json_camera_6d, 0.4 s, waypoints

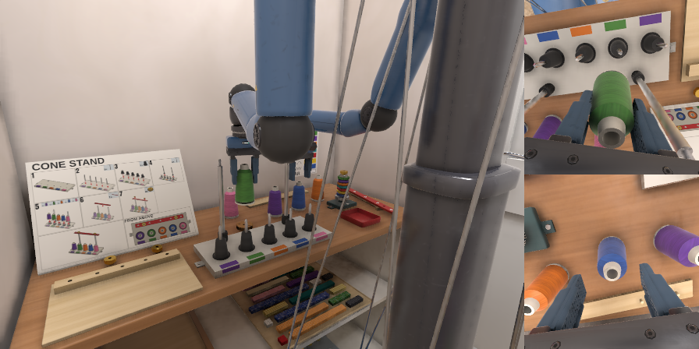R 149 6 1111, 0 97 25, -85 13 -51, 68. L -50 13 798, 0 97 25, -97 6 -22, 48. Base. Camera 424, 0 -97 -25
{"right": {"position": [0.149, 0.006, 1.111], "rotation": [0.528, 0.211, -0.822, -0.849, 0.131, -0.512], "gripper": 0.068}, "left": {"position": [-0.050, 0.013, 0.798], "rotation": [0.225, 0.248, -0.942, -0.974, 0.057, -0.217], "gripper": 0.048}, "base": [0.000, 0.000, 0.000]}

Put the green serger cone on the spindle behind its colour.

{"right": {"position": [0.149, 0.005, 1.111], "rotation": [0.528, 0.211, -0.822, -0.849, 0.132, -0.512], "gripper": 0.068}, "left": {"position": [-0.044, 0.045, 0.754], "rotation": [0.041, 0.249, -0.968, -0.999, 0.016, -0.039], "gripper": 0.042}, "base": [0.000, 0.000, 0.000]}
